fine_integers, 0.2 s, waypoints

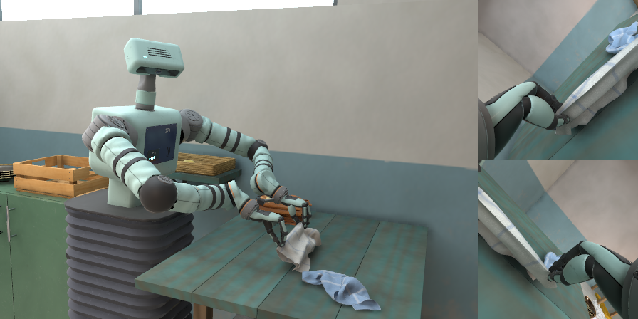R 556 -67 879, 39 -1 -92, 92 -2 39, 0, tips 12 32 106, 18 43 106, 4 41 106. L 571 147 873, 39 -1 -92, -92 1 -39, 0, tips 13 -29 105, 19 -39 104, 4 -38 105. Base. Camera 926 -1256 1324, -39 91 -16, 92 40 3
55628,-6681,87862,20151,19772,4036,0,1228,3239,10552,1805,4261,10560,406,4106,10572,57061,14674,87255,-19910,20195,-4166,0,1264,-2894,10484,1882,-3889,10447,354,-3773,10545,0,0,0

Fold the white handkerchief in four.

54345,-6626,86617,20014,19641,4257,0,1348,4449,10183,1694,3461,10285,368,3770,10425,55956,14750,86128,-19747,20052,-4381,0,1327,-3897,10207,1695,-3287,10160,336,-3550,10368,2,2,-2
